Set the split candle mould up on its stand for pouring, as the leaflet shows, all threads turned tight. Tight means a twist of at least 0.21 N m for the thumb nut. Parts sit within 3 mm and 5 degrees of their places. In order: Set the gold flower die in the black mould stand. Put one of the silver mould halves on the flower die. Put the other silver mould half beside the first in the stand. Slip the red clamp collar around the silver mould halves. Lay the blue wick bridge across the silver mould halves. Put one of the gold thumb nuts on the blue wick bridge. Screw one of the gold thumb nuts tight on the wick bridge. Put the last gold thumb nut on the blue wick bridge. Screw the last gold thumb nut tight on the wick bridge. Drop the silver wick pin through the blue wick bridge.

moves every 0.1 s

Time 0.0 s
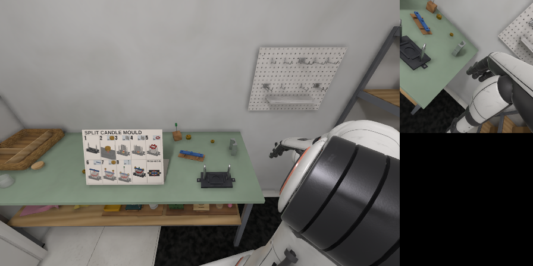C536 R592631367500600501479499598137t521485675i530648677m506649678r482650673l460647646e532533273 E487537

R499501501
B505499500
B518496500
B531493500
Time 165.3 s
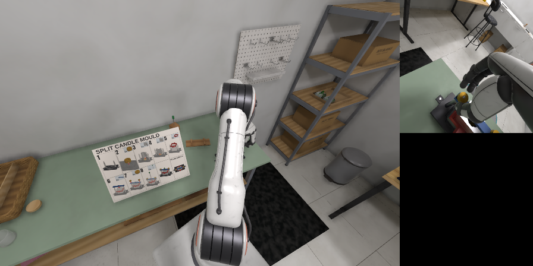C545 R565674412499600500570501429036t522538677i533595678m508596677r486557593l470556584e525562347 E464545

Ri500501500
hold
hold
Rt500502500i500498500m500498500
Rt500505500i500496500m500496500
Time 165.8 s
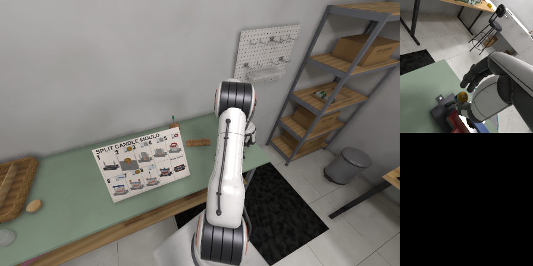C545 R565674412500600500572500431036t521538677i533595678m508595677r486557593l470556584e524560346 E464545

Ri500496500
Rt500504500i500496500m501496500
Rt500499500i500496500m501496500
Ri500496500m500496500
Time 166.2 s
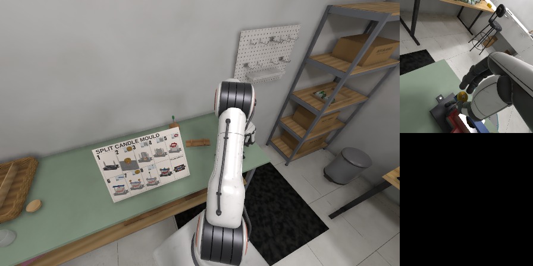C545 R565674412500600500572500431028t522541677i533590678m509590677r486557593l470556584e524560346 E464545

Ri500495500m500496500
Ri500495500m500496500
Ri500495500m500496500
Ri500495500m500496500
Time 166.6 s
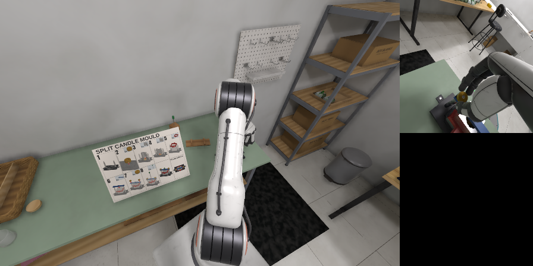C545 R565674412500600500572500431024t521540677i533584678m509585677r486557593l470556584e524560346 E464545

Ri500495500m500496500
Ri500499500m500496501
Ri500501500m500496501
Rt500507499i500496499m500499499
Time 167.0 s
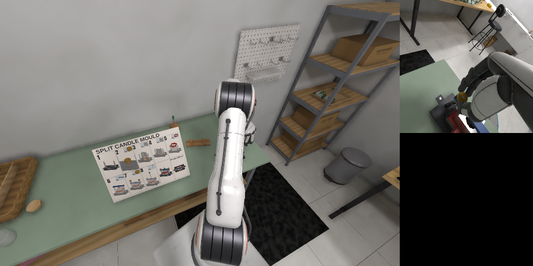C545 R565674412500600500572500431021t521539677i534582678m509581679r486557593l470556584e524560346 E464545

Rt501516496i499491497m499495496r500500497l500500498
Rt501517496i498490497r500500496l501500496
R501502502500501500500t501518496i498491497m499493497r500500496l501501496
R501502502500511500500t502518495i498490496r500500496l501501496
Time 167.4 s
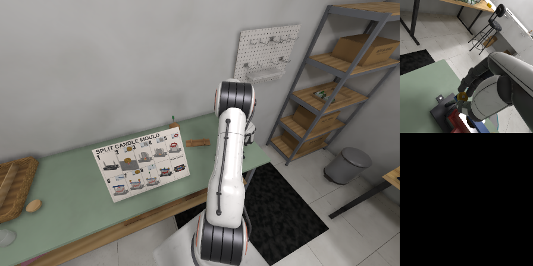C545 R565674412500600500572500430017t521542676i534580678m508580677r486557590l470556581e524560346 E464545

R501502502500522500500t502518495r500500496l501501496
R501502502499527500500t503519494i497490496m500493496r500501496
R500502502499528500500t506522494i497490497m500491496r500501496l500501497
R500502501500527500500t508524493i497489496m500489495r500501496l500501497
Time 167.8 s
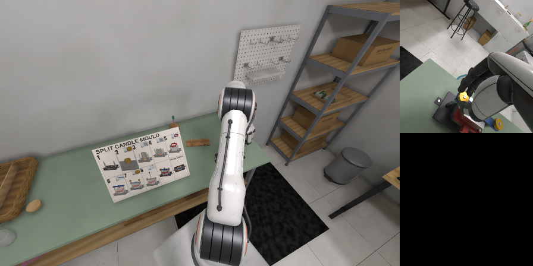C545 R565674412501600499542499409016t515543676i534579678m509582677r486558585l470557577e528569351 E464545

R500502501500528501500t511525493i497488496r500501496l500501497
R500502501500528501500t514525492m499487494r500501497l500501497
R501502502500528500500r499502498
R502502502500528500500t517525493i497488495r499502498l500501499
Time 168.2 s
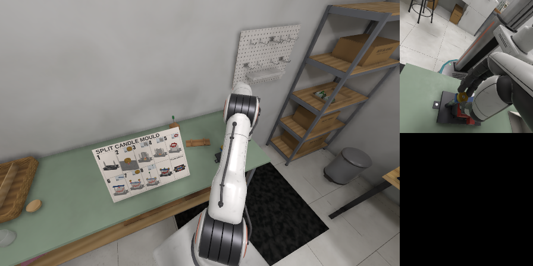C545 R564674412501600499502499400014t512544675i534579678m509580677r486559581l469559573e533576355 E464545

R502502501501528501500
R502501501501528501500t520525493i497487495r500502499
R501501501500529501500
R500502502500529501500
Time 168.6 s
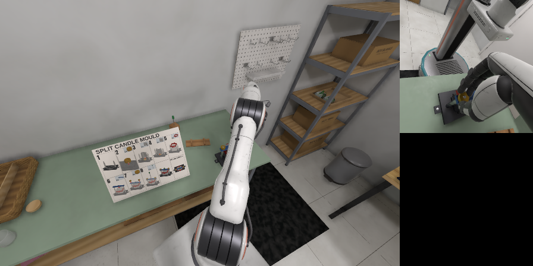C545 R565674412500600499461500408015t515543676i534577677m509582677r486561580l469559572e540580355 E464545

R500502502501526500500
R500501502501517501500t518527492i496490496m499486494
R499501502
Rt506524492i497493497m499484493
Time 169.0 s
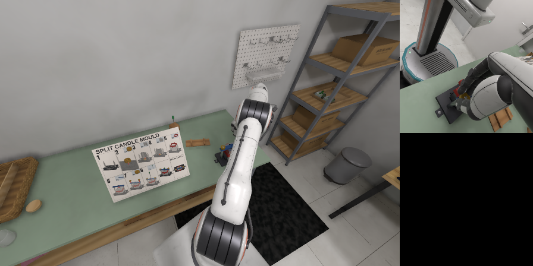C545 R565674411500600500439500421007t531550675i533574676m509583678r486561580l469559572e543580353 E464545

Rt497518494i498491497m499481492
R498501505500500500500t495510497i499493498m499486495
Rt498504499i500498499m500495498
Rt500500499i500501500m500501500
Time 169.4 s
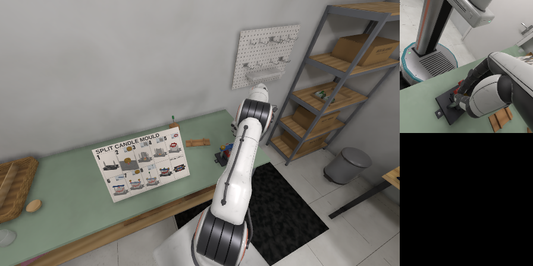C545 R565674411500600499439499421003t534553674i533573677m508582678r486561580l469559572e544580354 E464545

Rt500499500i500502500m500502500
R498501505t499498500i499502500m500502500
R498500505t499498500i499502499m500502499
R498498505t496493501i500507500m500506500r500499502l500499502
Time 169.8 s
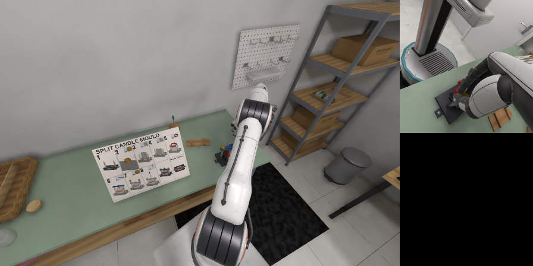C545 R565674412500600500439499421010t535551674i533578677m509585678r486561580l469559572e543580353 E464545

R498488505t490485502i501516500m500510500r500500505l500500504
R495478506500496500500t487482502i501519500r500497508l500499505
R477480513500481500500t488487501i500512501r500499504l501497508
R458490522500465500500t495498501i500503501r500496506
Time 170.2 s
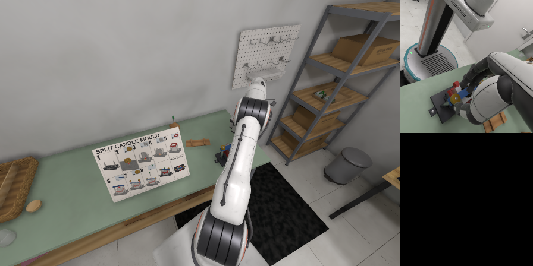C545 R560666414499600501449500414041t523533676i534596677m509595678r486559587l469558578e539578354 E464545

R445498528499455499500t498505500r500497505l501499503
R441500530499452499500l501500503
R440501530499451499500t500503500r500500503
R441501530500451499500r500501502
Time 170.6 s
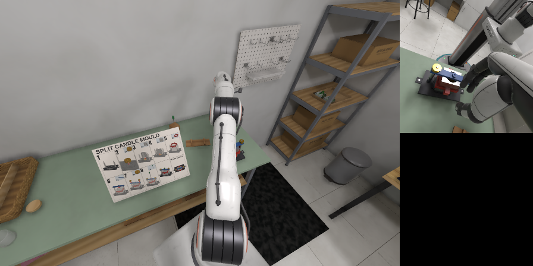C545 R536665425499600500516500401036t521538676i534595678m509595678r486556592l470556583e519581359 E464545

R440501531500451499500r500501502
R442500531500451499500
R441500531500450500500
R441501531501450500500
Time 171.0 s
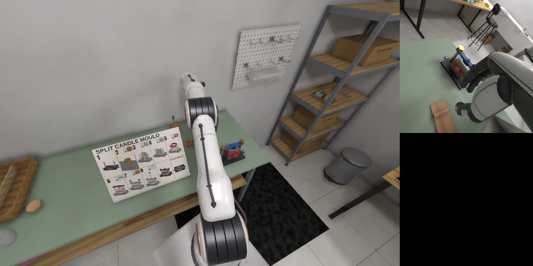C545 R510665438500600499579499439036t521538677i534595678m509595678r486557594l470556584e499580358 E464545

R442501533501449500500
R442500533501449501500
R442501533502448501500
R442501533502448501500
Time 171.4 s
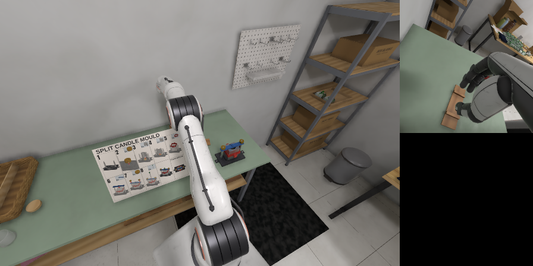C545 R486665451501600498599499512036t521538677i534595678m509595678r486557594l470556584e487575352 E464545

R442501533502448502500
R445502532502450502500
R452503528502456502500
R461504524502464502500
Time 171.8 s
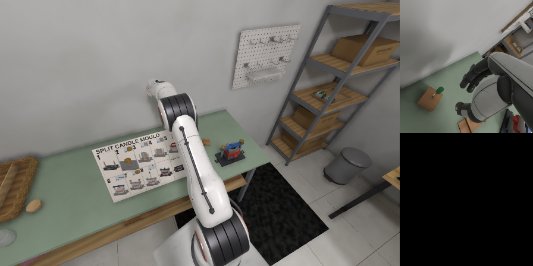C545 R463665464502600498565500576036t521538677i534595678m509595678r486557594l470556584e483572349 E464545

R473505518502474503500
R483506512502484503500
R493505507502492502500
hold
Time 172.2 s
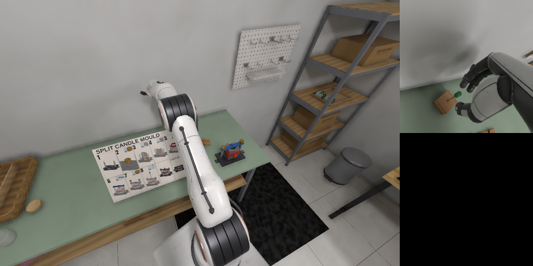C545 R454667469502600499541500591036t521538677i534595678m509595678r486557594l470556584e483572349 E464545

hold
hold
R500502502
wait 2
R499502502
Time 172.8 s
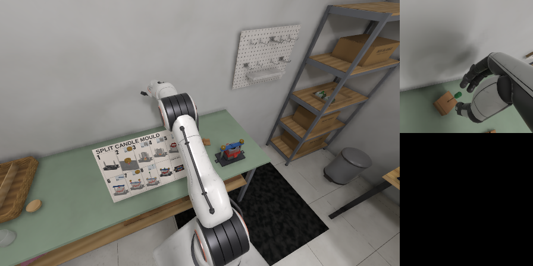C545 R454667469500600500541500591036t521538677i534595678m509595678r486557594l470556584e484572349 E464545

hold
hold
hold
R501511508t500505500i500495500m500496500
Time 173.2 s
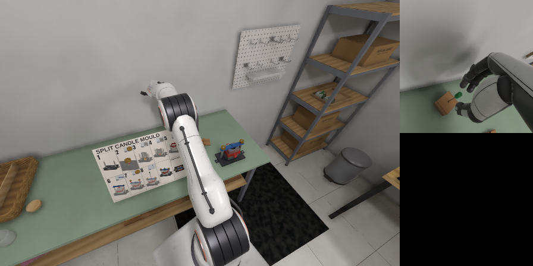C545 R454667470500600500541499591036t521538677i534595678m509595678r486557594l470556584e484572349 E464545

R502519513499500501500
R502523511t500501500i500499500m501500500
R501518506t500505499i500498500m500498500r500500499
R500511502t500501500i500499500r499500500
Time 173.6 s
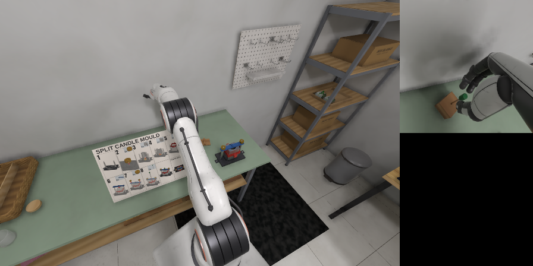C545 R455675473500600499542501591027t522543676i534591678m509592678r486557593l470556584e483578352 E464545

Rt500503499i500497499r500500499
Rt500507499i499496499m500497499r500501496l500500497
Rt500499500i500501500m501500500r500500501l500499501
Rt500499501i500500501m500498501
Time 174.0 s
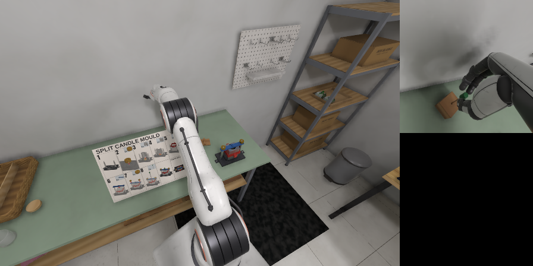C545 R455675473500600500541501591022t522546676i533588678m509589677r486557592l470555584e483578352 E464545

Rt500501501i501497501m500496501r500500503
Ri500496500
Rt500505500i500494500m500494500
Rt500505500i500494500m500494500
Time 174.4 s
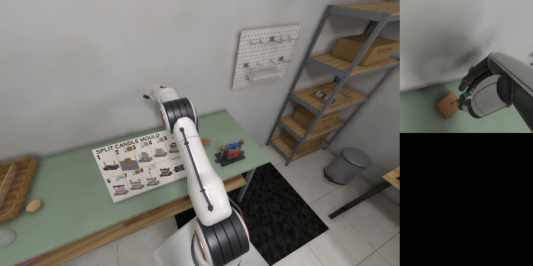C545 R455675473500600500541501591014t522549677i534584678m509584678r486557594l470555585e483578352 E464545

Rm500494500
Rt500505500i500494500m500494500
Rt499500500i500494500m500494500
Ri500494499m500499499
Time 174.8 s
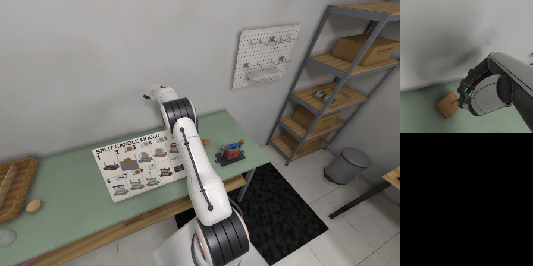C545 R455675473500600500541501591007t521550677i534577679m509578679r486557594l470555585e483578352 E464545

Rt500505498i499499499m500498498r500500499l501501499
Rt501511497i499500499m500497498r500500497l501501497
Rt501513497i499499499m500496498r500500496l501501496
R500500502t501509498r500500496
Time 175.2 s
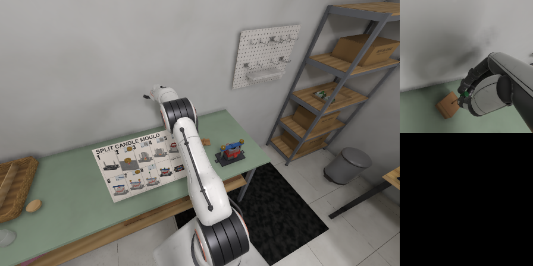C545 R455675473500600500541501591005t522553677i534578678m509579678r486557591l470556582e483578352 E464545

R500490502t500507498r500500496l501501496
R501478501r500500496
R506466496t500507498i499496499m499495498r500500496l501501497
R515463488500502500500i499497499r500501496l500501497
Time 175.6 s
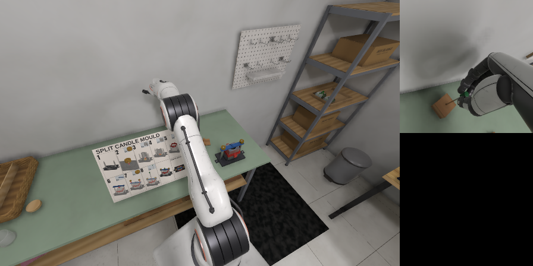C545 R457663471500600500542500591005t522552677i534577678m509579678r486557586l470557578e485573349 E464545

R530471478500506500500
R543484469499510500500t500509498i499496499m500495498r499501496l500501497
R550490465499513500500t501510497i499496498r499501496l500501497
R551489464499515500500m500494498l500501497
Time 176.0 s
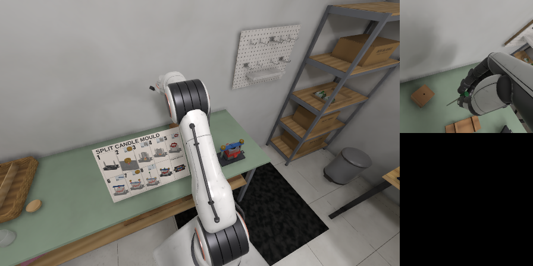C545 R475655456499600502556499583004t522553677i533577678m509579678r486558581l469559574e492556338 E464545

R551489464498515499500r500502498l500501498
R551489465497515499500t500510497m500494497
R551489466498515499500i499495499r500502499
R550488466498514499500
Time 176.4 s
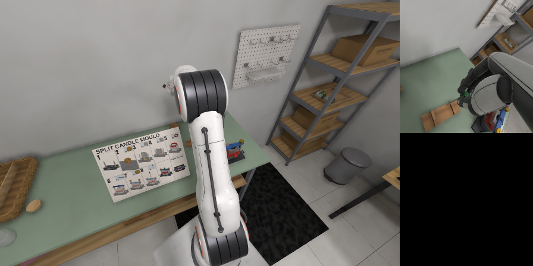C545 R497649440498600502573500569004t522553677i534578678m509578678r486560580l469560573e500544326 E464545

R551488466498513499500
R551488466498512499500
R551488465498512499500
R551488466498511499500
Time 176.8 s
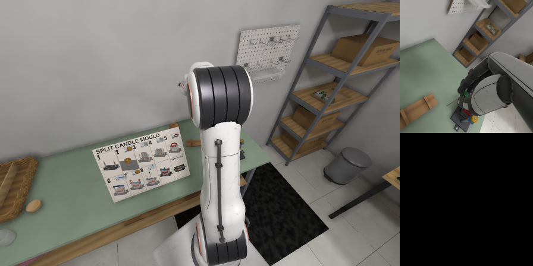C545 R518642424499600502584500555004t522553677i534577678m509578678r486560580l469560573e508536312 E464545

R552488466498511499500
R551490466498510499500
R550494466498509499500
R548499466499508499500
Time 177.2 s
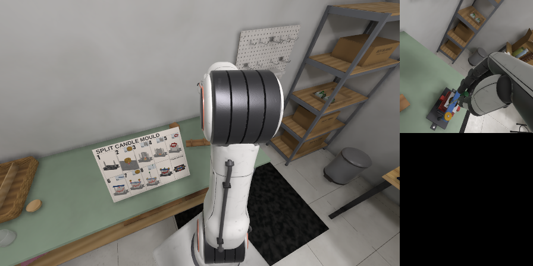C545 R540638408498600501590501543004t522553677i534577678m509578678r486560580l469560573e513532299 E464545

R541506468499507499500
R530512473499505499500
R520514482
R512513490
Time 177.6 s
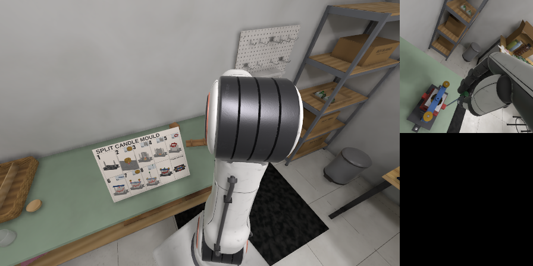C545 R552642397499600501593501538004t522553677i534577678m509578678r486560580l469560573e514530291 E464545

R505508496499501499500
hold
Rt499508497i499497498m500495498r499501499
R500502502499500499500t499507498i499497499m500496498
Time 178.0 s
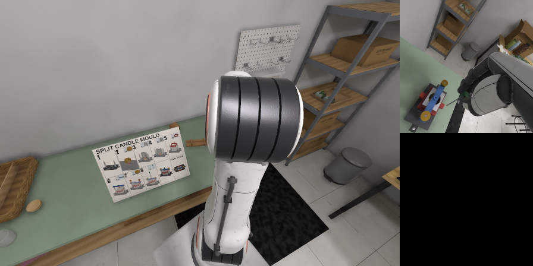C545 R552643396499600501593500537004t522553677i534577678m509578678r486561580l469560573e515530291 E464545

hold
hold
R499503510500500499500t499507498
R497504518500500498500
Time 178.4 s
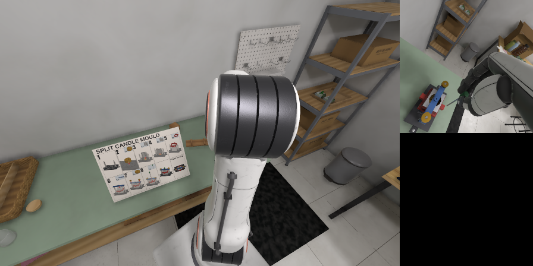C545 R552643399501600500593499537005t522552677i533577678m509579678r485561579l469560572e515531293 E464545

R495505523500500497500
R495505523501501497500t499508498
R496506517501500498500
R498507510t499509497m499495498
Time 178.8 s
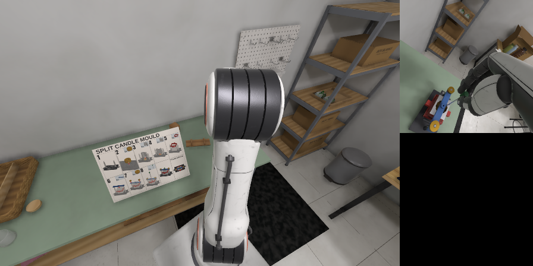C545 R550645406504600501593496537005t522552677i533578678m509579678r485561579l469560572e514532301 E464545

R499505505
R500503503
Ri499496498
hold
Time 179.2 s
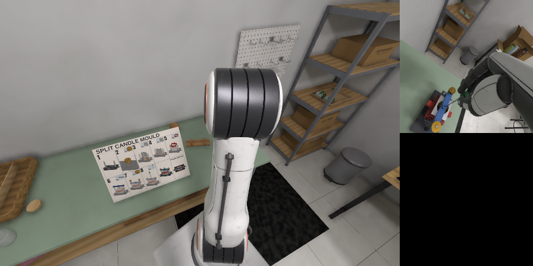C545 R550646407504600501593496537004t521553676i533577678m508579678r485561579l469560572e514533302 E464545

hold
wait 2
R501501502
hold
hold
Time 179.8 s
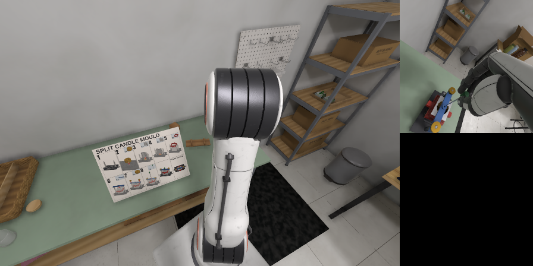C545 R550645407504600501593496537004t521553676i533577678m508579678r485561579l469560572e514533302 E464545

hold
R498504502500501498500
R495506503499501497500
R496507503499500498500t500509497
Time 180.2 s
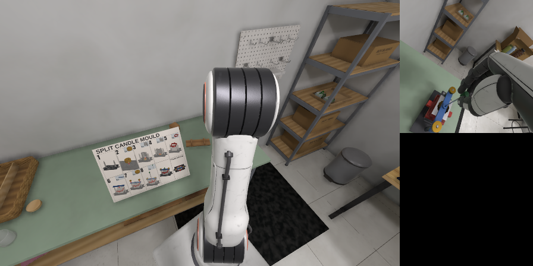C545 R549647407507600501593493536004t521553676i533577678m508579678r485561579l469560572e514533304 E464545

R500506502t500510497m500494497
R502506501
R502505501
R501506501
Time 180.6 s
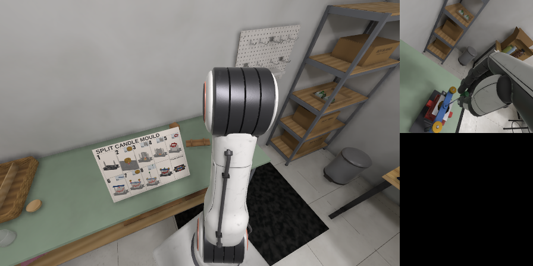C545 R550648407507600501593493536004t521553676i533577678m509579678r485561579l469560572e514533305 E464545

R500506502
hold
hold
R500501501
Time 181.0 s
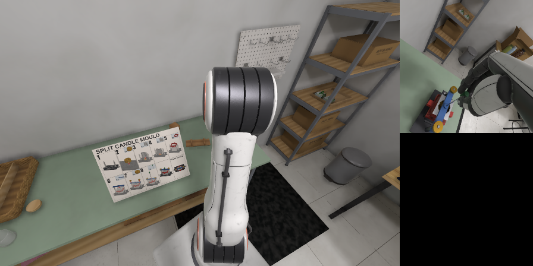C545 R549649407507600501593493536004t521553676i533577678m509579678r485561579l469560572e514533305 E464545

hold
R500503502
R500511502
R500521502
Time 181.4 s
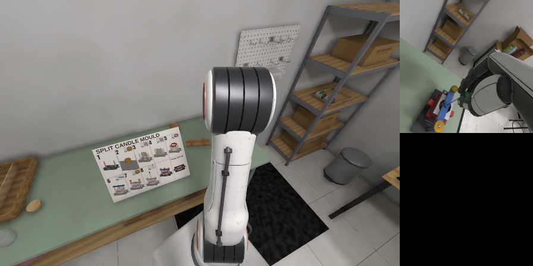C545 R549652407507600500593493536004t521553676i533577678m509579678r485561579l469560572e514534306 E464545

R500527502
R500529502
R500530501
R500530501
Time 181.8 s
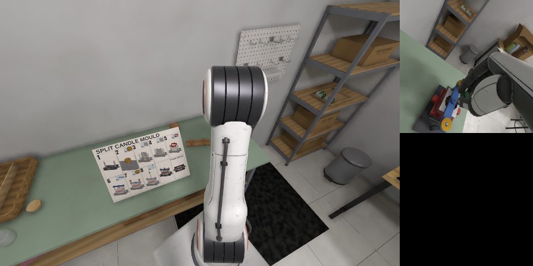C545 R549664407507600500593493536004t521553676i533577678m509579678r485561579l469560572e514536313 E464545

R500529501
R499526501
R499519502
R500513502
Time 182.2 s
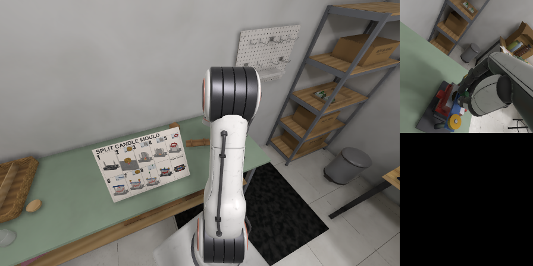C545 R549674407507600500593493536004t521553676i533577678m509578678r485561579l469560572e514539320 E464545

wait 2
R500505501t500507498i500498499m500496498
Rt500502500i500499500m500499500
Rt500499500i500501500m500501500
R500502501t500499500i500501500m500501500
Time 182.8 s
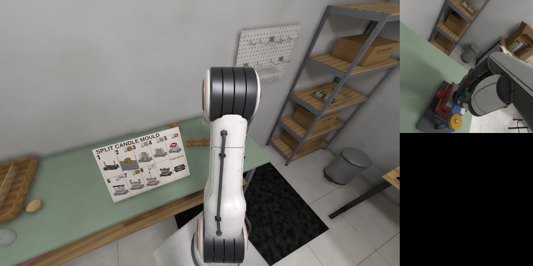C545 R549674407507600501593493536005t521552677i534578678m509579678r485561579l469560572e514540320 E464545

R500490502t500498500i500502500m500502500
R501477500t500498500i500503500m500503500
R505467491t500494500i500507500m500507500r500499502l500499502
R510465480t500493500i500509500m500509500l500500504
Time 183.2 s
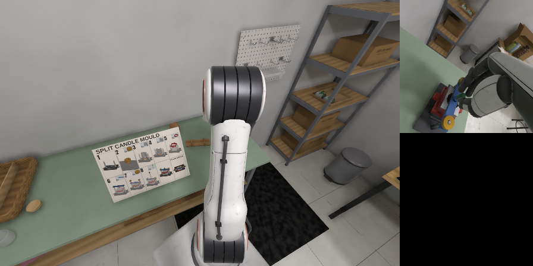C545 R550665405507600501593493536012t521549677i534582678m509583678r485561580l469559573e514536312 E464545

R513470473t500495500m500506500r500497508l500498505
R514476471r500498506l501497508
R512484476r500499504
R508491485r500500503l501499503
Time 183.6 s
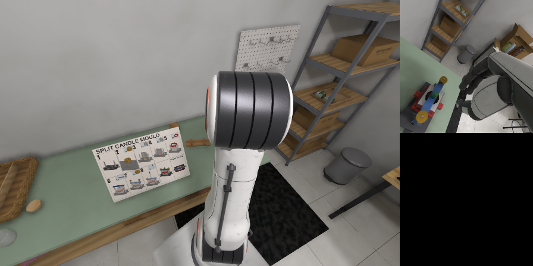C545 R555653393507600502593493536024t521544677i534589678m509589678r486558587l469556581e515531295 E464545

R504497494r500500503l501500502
Rl501500502
Rr500500503l501500502
Rr500500503
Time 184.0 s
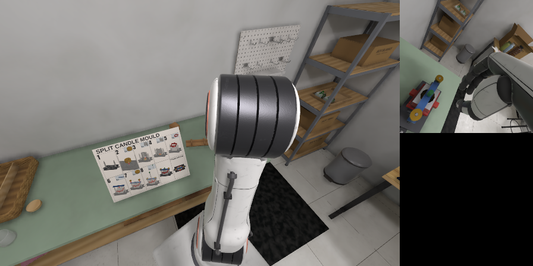C545 R556652391507600501593493536024t521544677i534589678m509589678r486558590l469556583e515531293 E464545

Rr500500503l501499501
Rr500499502
hold
hold
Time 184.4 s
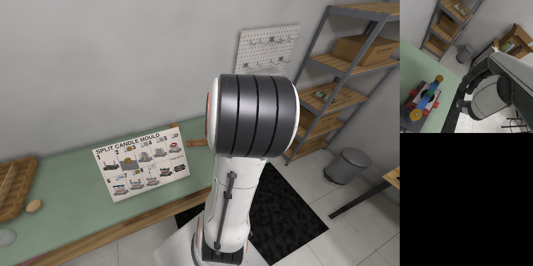C545 R556652391507600501593493536024t521544677i534589678m509589678r486557593l470555585e515531293 E464545

hold
hold
hold
